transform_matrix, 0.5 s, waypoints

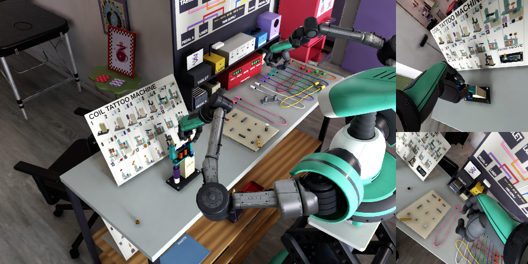R 477 -263 1199, 0 1 -100, 98 18 0, 5, tips 18 33 106, 18 62 108, 7 43 74, -10 40 66, -21 39 60. L 544 195 1082, 4 2 -100, -89 -46 -4, 9, tips 15 -30 125, 15 -64 126, 6 -44 74, -10 -40 66, -22 -39 60. Base. Camera -125 922 1950, 50 -58 -65, -76 -65 0
right matrix: -0.182 0.983 -0.001 0.477 0.983 0.182 0.006 -0.263 0.006 0.000 -1.000 1.199; gripper: 0.005; thumb: 0.018 0.033 0.106; index: 0.018 0.062 0.108; middle: 0.007 0.043 0.074; ring: -0.010 0.040 0.066; little: -0.021 0.039 0.060
left matrix: 0.458 -0.888 0.039 0.544 -0.889 -0.457 0.019 0.195 0.001 -0.043 -0.999 1.082; gripper: 0.009; thumb: 0.015 -0.030 0.125; index: 0.015 -0.064 0.126; middle: 0.006 -0.044 0.074; ring: -0.010 -0.040 0.066; little: -0.022 -0.039 0.060
base: 0.000 0.000 0.000

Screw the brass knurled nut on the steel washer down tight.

right thumb: 0.018 0.032 0.106; index: 0.018 0.061 0.108; middle: 0.007 0.044 0.074; ring: -0.010 0.041 0.065; little: -0.021 0.039 0.059
left matrix: 0.457 -0.889 0.039 0.544 -0.890 -0.456 0.021 0.195 -0.001 -0.045 -0.999 1.082; gripper: 0.000; thumb: 0.015 -0.037 0.123; index: 0.016 -0.055 0.124; little: -0.021 -0.039 0.059
